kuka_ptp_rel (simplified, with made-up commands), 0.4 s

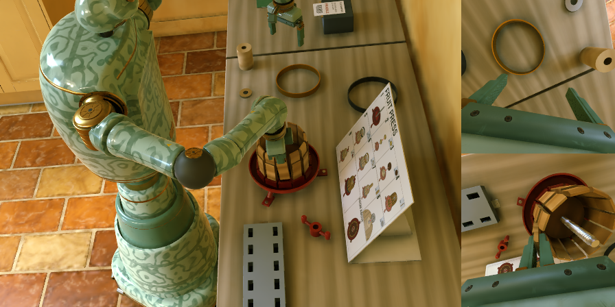R joints 101 37 -106 101 -112 81 -143, 485 -147 176, 6 12 -99, -6 99 11, 7. L joints 107 60 -121 85 -106 83 -129, 495 421 152, 0 0 -100, -79 62 0, 110. Torso joints 372. Base. Camera 602 -1290 1489, -15 66 -74, 99 7 -13

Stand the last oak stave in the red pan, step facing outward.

R: PTP_REL {A1 -0.53, A2 0.49, A3 -0.43, A4 0.44, A5 -0.50, A6 -0.53, A7 0.26}
R: GRIP(0.1)
L: PTP_REL {A1 -0.02, A2 -0.05, A3 0.01, A4 -0.06, A5 0.02, A6 0.01, A7 -0.02}
